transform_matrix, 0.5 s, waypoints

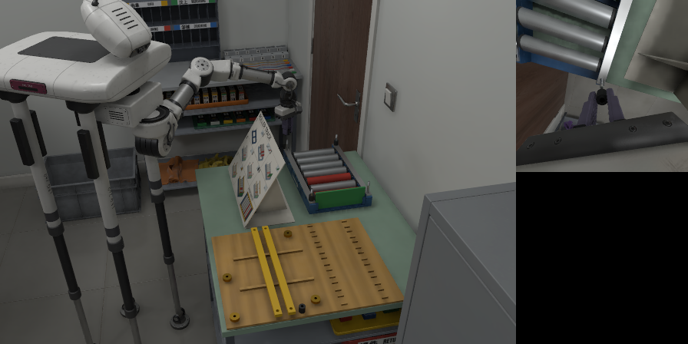R 564 531 155, 0 0 -100, -49 -87 0, 18. Base. Camera 1095 -1298 1169, -29 79 -54, 94 33 -2
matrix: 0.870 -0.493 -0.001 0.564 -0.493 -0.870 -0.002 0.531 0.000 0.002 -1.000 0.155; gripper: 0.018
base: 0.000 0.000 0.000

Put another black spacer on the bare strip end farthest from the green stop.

matrix: 0.870 -0.493 0.000 0.563 -0.493 -0.870 -0.001 0.533 0.000 0.001 -1.000 0.124; gripper: 0.010
